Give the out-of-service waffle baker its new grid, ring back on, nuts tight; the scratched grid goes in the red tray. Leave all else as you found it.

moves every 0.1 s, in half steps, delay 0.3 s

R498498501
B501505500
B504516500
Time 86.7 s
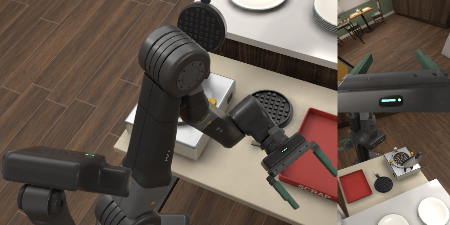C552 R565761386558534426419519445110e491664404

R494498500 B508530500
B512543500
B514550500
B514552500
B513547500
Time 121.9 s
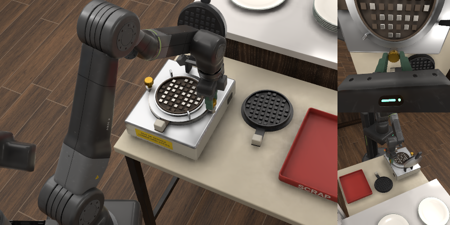C552 R509795484500600500527500596029e457674439

R499500498500392500500
R499500498500392500500
R499498498500392500500
R499496498500392500500
R499496498500392500500
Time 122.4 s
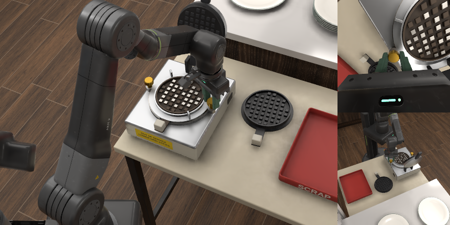C552 R509795483500600500431500572029e457674439

R499494498500400500500
R499494498500438500500
hold
hold
R497498499499500498500
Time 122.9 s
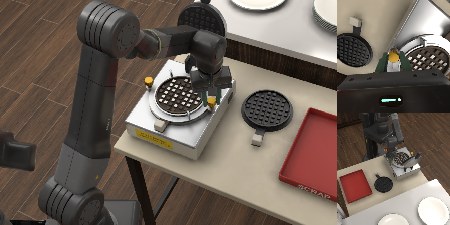C552 R509794483500600500402500481029e457674439

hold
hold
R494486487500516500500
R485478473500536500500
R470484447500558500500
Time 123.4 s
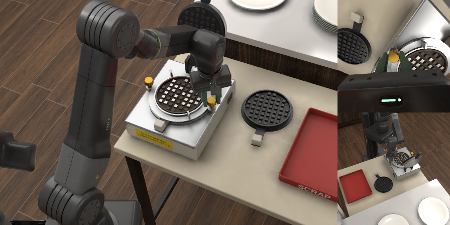C552 R509794484500600500402500480029e456673439

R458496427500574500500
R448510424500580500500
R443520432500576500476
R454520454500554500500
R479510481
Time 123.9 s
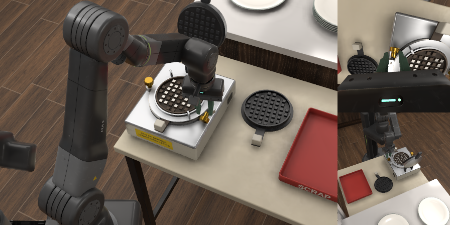C552 R502792471501600500404501529019e452668431

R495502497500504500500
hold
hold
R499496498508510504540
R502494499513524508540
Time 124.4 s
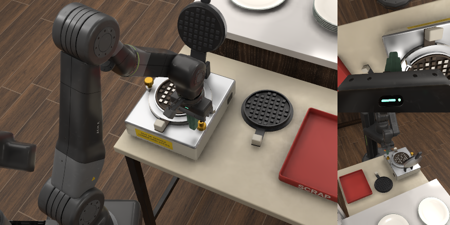C552 R495795463501600500418501558000e448665427

R504492499519536515540
R504492499526546521534
R506490498528550527500
R506488500526550529500
R506492500523548533500
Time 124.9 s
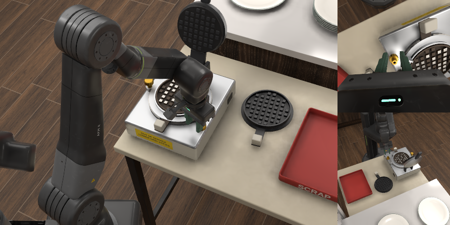C552 R496794463492598516437483576042e451664422

R506496498522548537500
R508502499521546539500
R508504499518544543500
R506506498517542545500
R506506498515540548500
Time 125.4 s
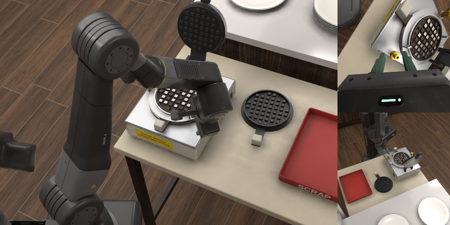C552 R498793463475586545488452587042e461666417

R505506496514538550500
R507506496515536552500
R507506496513534553500
R508506498510530556500
R508504498510526558500
